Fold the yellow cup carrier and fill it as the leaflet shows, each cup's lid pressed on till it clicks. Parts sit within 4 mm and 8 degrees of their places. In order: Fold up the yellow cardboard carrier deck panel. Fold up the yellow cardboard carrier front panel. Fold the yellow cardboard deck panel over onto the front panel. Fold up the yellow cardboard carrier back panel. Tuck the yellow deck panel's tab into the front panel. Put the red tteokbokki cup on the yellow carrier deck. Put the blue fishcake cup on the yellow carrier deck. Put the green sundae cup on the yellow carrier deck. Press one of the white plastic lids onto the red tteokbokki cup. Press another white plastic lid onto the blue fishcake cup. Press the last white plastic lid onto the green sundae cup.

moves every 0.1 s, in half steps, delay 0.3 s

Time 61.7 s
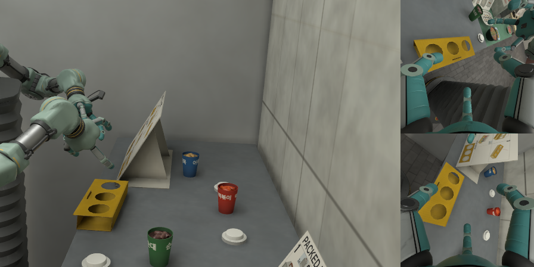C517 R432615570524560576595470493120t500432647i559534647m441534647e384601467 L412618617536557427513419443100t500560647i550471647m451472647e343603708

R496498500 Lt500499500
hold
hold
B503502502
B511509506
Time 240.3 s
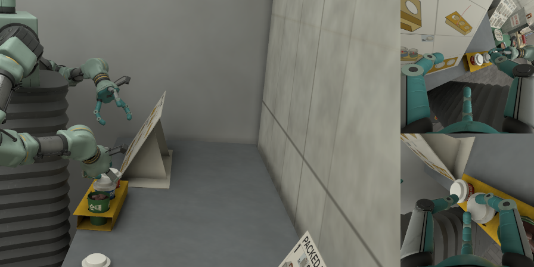C517 R435643592516564575487576437035t500474645i522512645m478512644e380591496 L430617669546557432521419445098t500557647i549472647m451472647e349602749

Rt500473502i525515502m475514502
Rt500473499i525515500m475515500
Rt500482499m478514499
Rm490506499
Rt500497500
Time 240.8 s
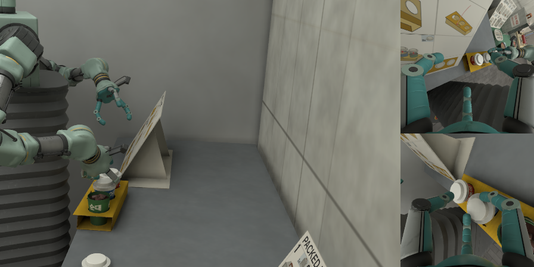C517 R435643592516564575487576437075t500453648i540523648m462521648e380591496 L430617669546557432521419445098t500557647i549472647m451472647e349602749

Rm501500500
R498502502m501500500
R498508504
R497514508
R497518508
R497514508
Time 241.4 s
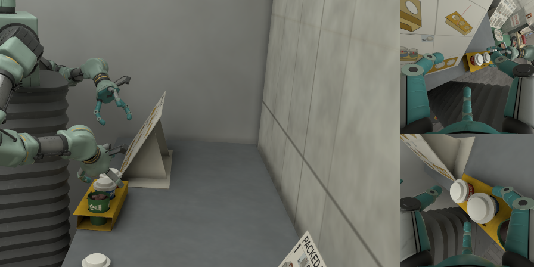C517 R435644592516564575487576437104t500440647i552530646m448530647e380591496 L430617669546557432521419445098t500557647i549472647m451472647e349602749

R498508504
hold
hold
hold
R498500500t500504500i496498500m503498500
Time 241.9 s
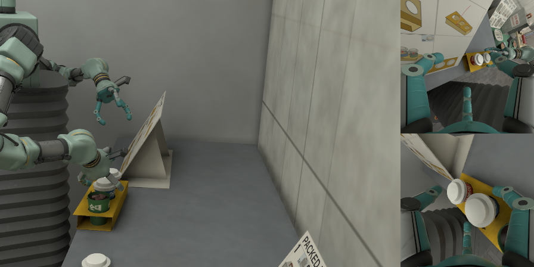C517 R435647593516564575487576437104t500440647i552530646m448530647e380593497 L430617669546557432521419445098t500557647i549472647m451472647e349602749

Rt500512500i489494500m510494500
R498502500m510494500
Rt500508500i489494500m510494500
Rt500504500i496497500m504497500
R498500502t500503500i500499500m500500499
Rt500504500i501500500m500501500
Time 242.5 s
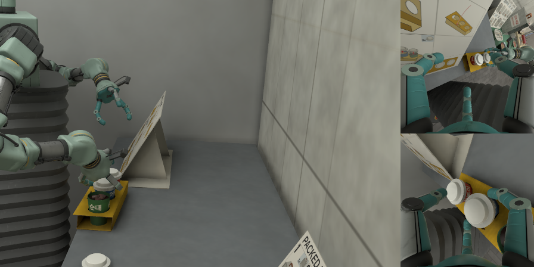C517 R435647593516564575487576437082t500451647i542524647m457525647e380594498 L430617669546557432521419445098t500557647i549472647m451472647e349602749

Rt500501500i497499500m503499500
Rt500504499i492496499m508496500
Rt500504499i491496499m509495499
Rt500505499i491495499m509495499
Ri491496499m509496499
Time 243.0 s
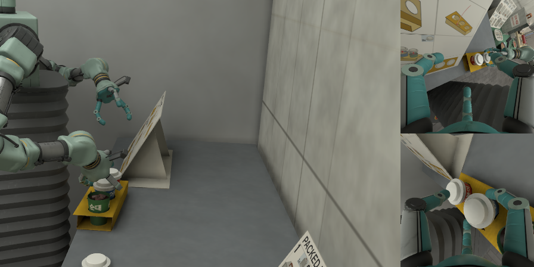C517 R435648593516564575487576437077t500455647i541523647m458524647e380594498 L430617669546557432521419445098t500557647i549472647m451472647e349602749

hold
R496496500
R496494500t500497501i497501500m505499500
R496490500i496501500m506499500
R498488500m507499500
R498486500i494500500m508498500
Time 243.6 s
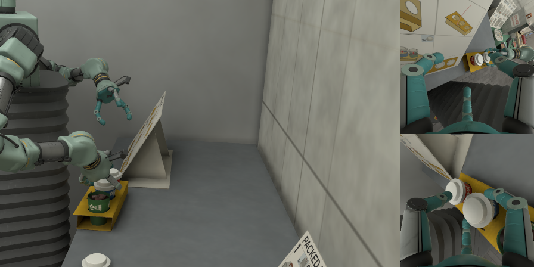C517 R435648593516564575487576437073t500460646i540521647m458522647e380594498 L430617669546557432521419445098t500557647i549472647m451472647e349602749

Rm509498500
R498492500i493499499m509497499
Ri492498499m510497499
Ri491497499
Ri490497499m510496499
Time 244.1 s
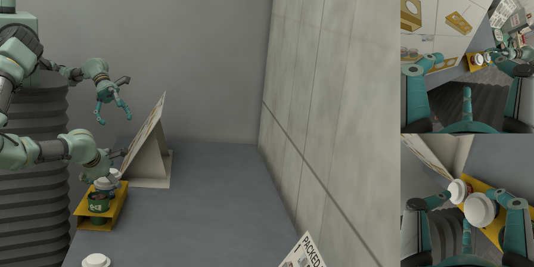C517 R435646593516564575487576437076t500457647i541524647m459523647e380593497 L430617669546557432521419445098t500557647i549472647m451472647e349602749

Ri489497498m511496498
R498492500i488496498
R498484500m512496498
R498474500i487496498
R496470498i486496498m513497498
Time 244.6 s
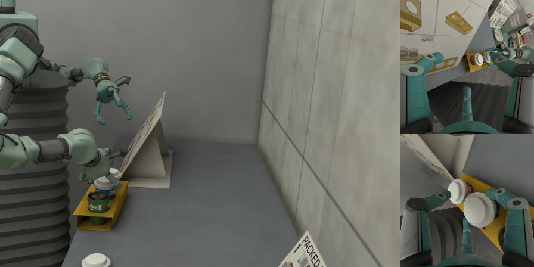C517 R435646593516564575487576437075t500457647i541523647m460522647e380593497 L430617669546557432521419445098t500557647i549472647m451472647e349602749

R497466488
R497464472i485496498m514497498
R497464455500506500500i485495497m515497497
R496470443502518500500i484495497
R494480439500528500500i483495497m516497497e405496502
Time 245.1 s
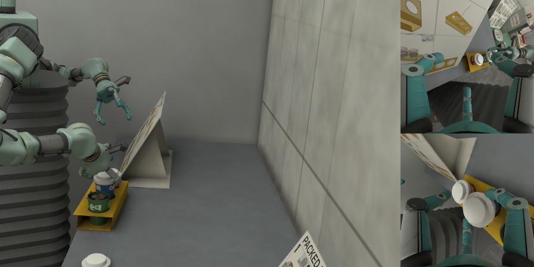C517 R435641591516564575487576437074t500457647i541523647m460522647e380589495 L430617669546557432521419445098t500557647i549472647m451472647e349602749

R492490441500534500500m516497497e387520520
R494498445498532500500i482496497m517497497e392534531
R495506453500524500500e412536533
R497514457500514500500i481497497m518498497e436534531
R498524462500508500500i481498497e453532529
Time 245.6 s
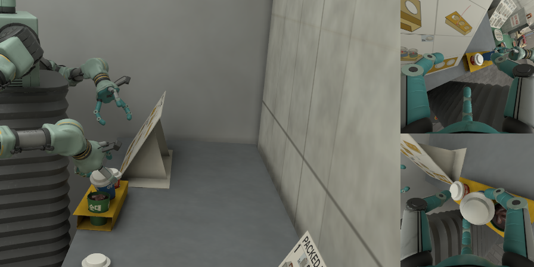C517 R435637579529564571476577441073t500457647i540520647m460521647e362588496 L430617669546557432520419445098t500557647i549472647m451472647e349602749

R499524468m520499497e469526523
R498518480e484516514
R499510488498500500500i483502497m521500496e495508506
R499506494i483504497
Ri483505497m522501496
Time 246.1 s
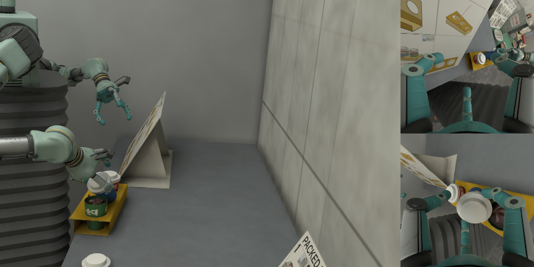C517 R435640573534564569472577443070t500457647i538514646m458518646e352594502 L429617669546557432521419445098t500557647i549472647m451472647e349602749

Ri483506497m523501496
Ri482507497m523502496
R498500498i482507497
R498496498i481508497m524503496
R500492498i481508497m525503496
R500488498i480509498m525503496e502502500
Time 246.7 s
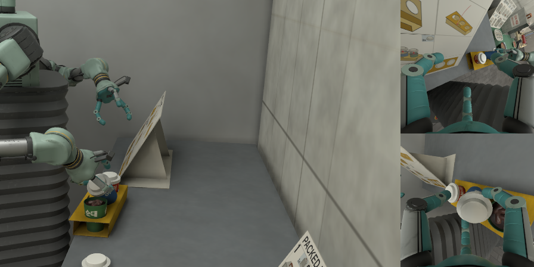C517 R435641572534564569472577443071t500457647i539516646m459519646e351595502 L430617669546557432521419445098t500557647i549472647m451472647e349602749

R500486498i479508497m525503496e500506504
R498484500i477507497m525501495e497512508
R498482500i476504496e497512508 L498498500
R498482500i475500496m525498495e500508504
R500480502i474498495
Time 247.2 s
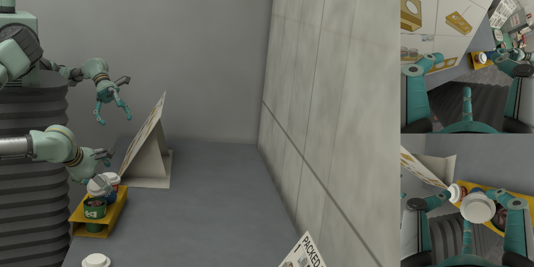C517 R435639572534564569472577442076t500457647i541526647m461525647e351595503 L430617669546557432521419445098t500557647i549472647m451472647e349602749

R499482506i473496494m526497494
R501484510i472495494m526496494
R500490514i472493493
R500492518i471491493m526495494
R498494522i470490493m527495494
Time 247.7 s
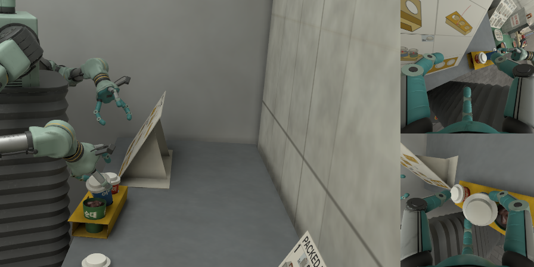C517 R435636573534564569472577442078t500457647i541531647m461525647e351596503 L430617669546557432521419445098t500557647i549472647m451472647e349602749

R498496522i470489492m527494493
R498496522i470488491m528494493
R500496522i469487491
R500496522i469486491
R500496522i470486491m529494492
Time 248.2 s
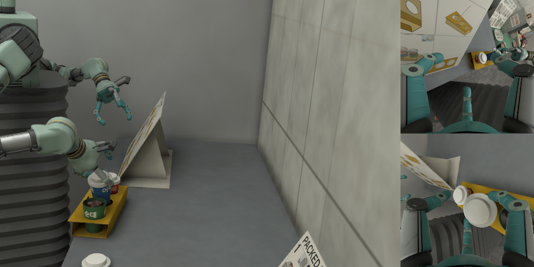C517 R435635577534564569472577442076t500457647i540528647m460523647e353598504 L430617669546557432521419445098t500557647i549472647m451472647e349602749

R500496520i469487491m530494492
R500496520i469489491
R499496514i468491491m530493492
R497496508i468493491m531493491
hold
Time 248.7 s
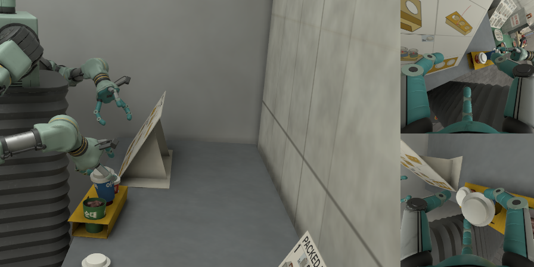C517 R436635582534564569472577442073t500457647i540518646m460523647e356601505 L430617669546557432521419445098t500557647i549472647m451472647e349602749

Rm531492491
Rm532492491
Ri468496492
Rm533491490
Ri467497492
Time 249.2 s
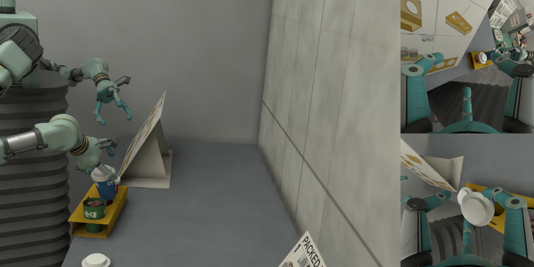C517 R436635583534564569472577442072t500457647i540517646m460523647e356601505 L430617669546557432521419445098t500557647i549472647m451472647e349602749

R498498500498496502500
R498498500494492503500i466498491
R498498502487484507500m534491489
R498500502483476510500i466499491m534490489
R498500502479470512500i465499491
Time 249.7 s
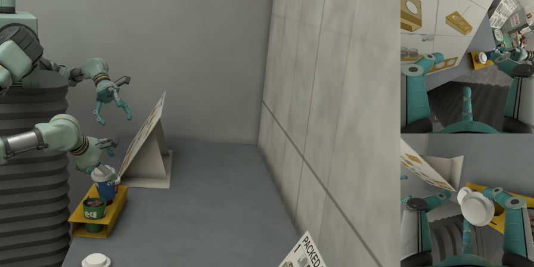C517 R436635583532565569472576441072t500457647i540518646m460523647e358601504 L430617669546557432521419445098t500557647i549472647m451472647e349602749

R498500502478470514500i465499491m535490489
R498500502478472514500i465499490m536491488
R498500502483478510500i465498490
R498498500487484507500i465497489m537492488
Ri464497489
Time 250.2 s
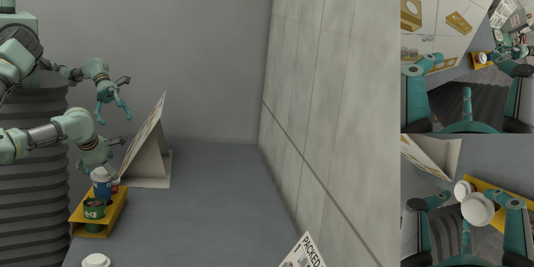C517 R436636583513576563479564426073t500457647i539522647m460521647e377593497 L430617669546557432521419445098t500557647i549472647m451472647e349602749

Ri464496489m538493488
Ri464495489
Ri464493489m539494488
Ri464493488m539494487
Ri463492488m540494487
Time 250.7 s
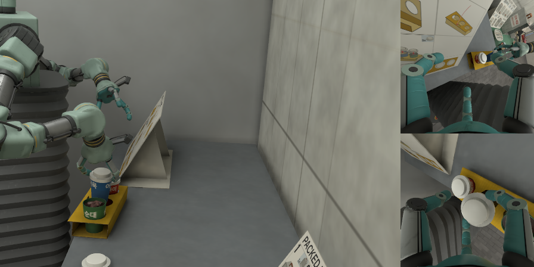C517 R435636583507580559482560422073t500457647i539525647m460520646e384590496 L430617669546557432521419445098t500557647i549472647m451472647e349602749

R498498504496500496500
R498500504493500491500i463491488
R497502506489500487500m541494486
R497504506487500487500i463490487
R496506504i462490487m542495486
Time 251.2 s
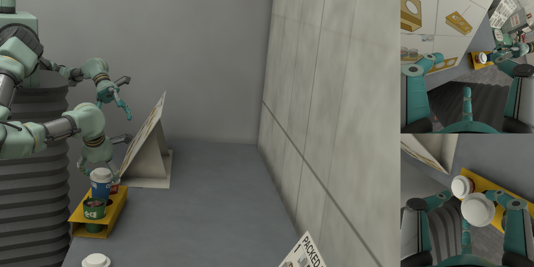C517 R435637583508581558484559421073t500457647i539524647m460520646e384590496 L430617669546557432521419445098t500557647i549472647m451472647e349602749

R496510502495500493500
R496516502
R498520500498500498500i461491486m542494485
R498520500i460491486
R498518500i460491486m542493485
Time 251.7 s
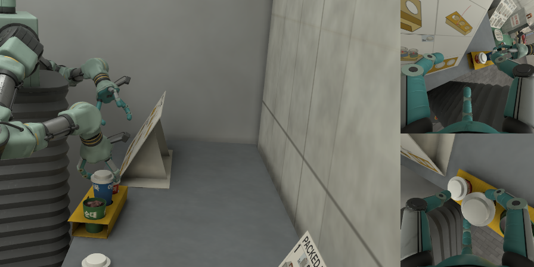C517 R435639584514583554487555418073t500457647i540522647m461522646e385591496 L430617669546557432521419445098t500557647i549472647m451472647e349602749

R498512500m542493485
R498506500i459492486
Rm542492485
hold
Ri458492485
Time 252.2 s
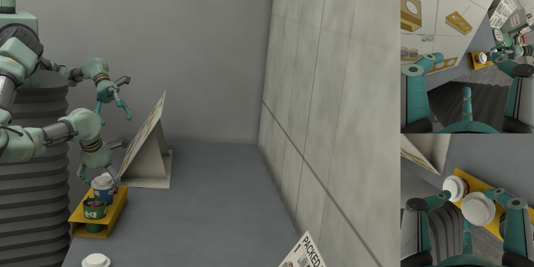C517 R436643584514584553487555417073t500457647i540522647m461523646e384592497 L430617669546557432521419445098t500557647i549472647m451472647e349602749

hold
R496498502500500502500i457492485
R496504502500500504500
R496510502499500506500
R496512500499500506500
R496514500499500506500
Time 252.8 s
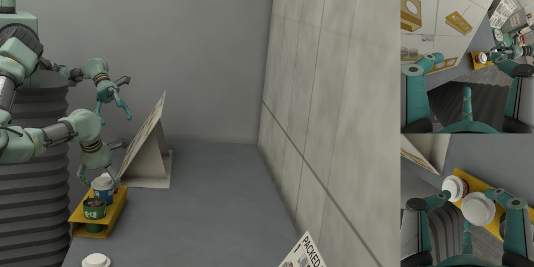C517 R435644584513584553487555417073t500457647i540522647m461523646e384593497 L430617669546557432521419445098t500557647i549472647m451472647e349602749

R496514500i456493485
R496514500
R498512500
R498510500
hold
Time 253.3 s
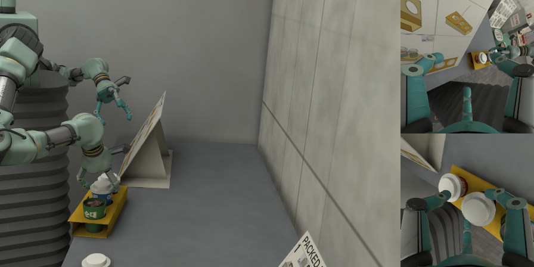C517 R435647584510584553485554417073t500457647i540522647m461523646e385594498 L430617669546557432521419445098t500557647i549472647m451472647e349602749

Rm542491485
Ri456494484
hold
R496498500
Rt500495499i459497486m539494487
Rt500486500i466501491m532499492
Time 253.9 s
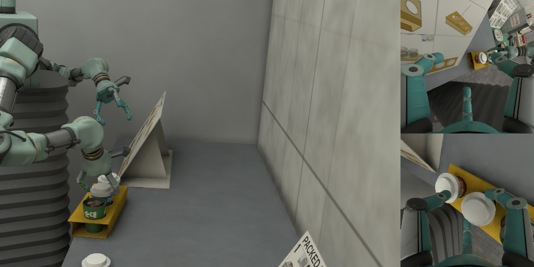C517 R435649584510584553485554417073t500457647i540522647m461523646e385594498 L430617669546557432521419445098t500557647i549472647m451472647e349602749

Ri468503492m530500493
Ri469504492m528501493
Ri471504493m526501494
Ri472504494m525501495
Ri474504494m523501495
Ri476504495m522501496
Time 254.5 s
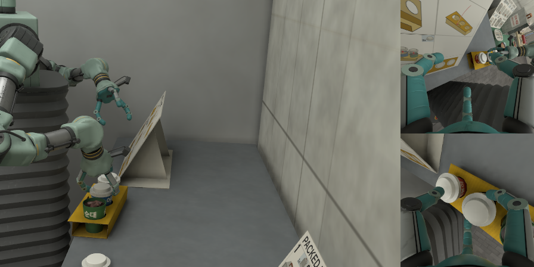C517 R435649584510584553485554417085t500444647i540526647m460525647e385594498 L430617669546557432521419445098t500557647i549472647m451472647e349602749

Ri478504496m520502497
Ri480504496m519502497
Ri481504497m517502498
Ri483504497m515502498
Ri484504498m513503498
Ri486505498m512503498
Ri487505499m510503499
Ri489505499m508503499
Ri491505500m507503500
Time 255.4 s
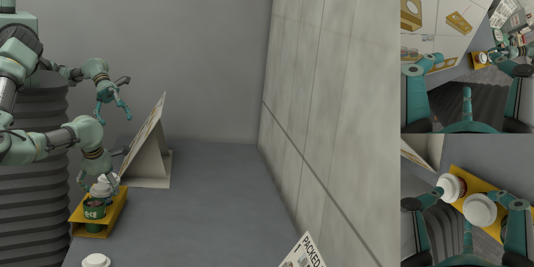C517 R435648584510584553485554417087t500443647i540528646m459527646e385594498 L430617669546557432521419445098t500557647i549472647m451472647e349603749

Ri492505500m505504500
Ri494506500m504504500
Ri495505499m502504500
Ri496505499m501504500
Ri498502500m499504500
Ri499501500m498504500
Ri501500500m498503500
Ri502500500m498502500
Ri503499500m495497500
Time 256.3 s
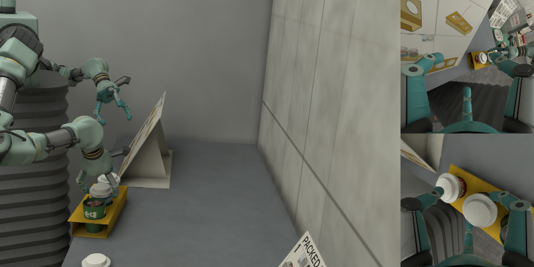C517 R435649584510584553485554417092t500443647i542533647m457531647e385594498 L430617669546557432521419445098t500557647i549472647m451472647e349603749

Ri503499500m494496500
Ri505497500
Ri505497500
hold
Ri502499500
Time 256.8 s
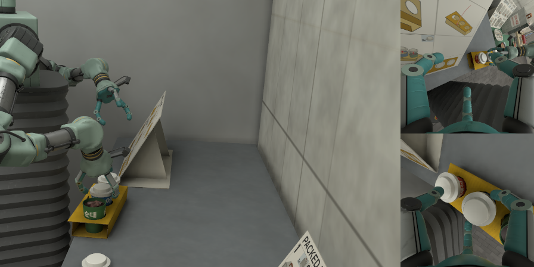C517 R435649584510584553485554417096t500443647i545531647m452529647e385594498 L430617669546557432521419445098t500557647i549472647m451472647e349602749

hold
R498494500
R498478498
R497462494
R498452486
R500452478500502500500
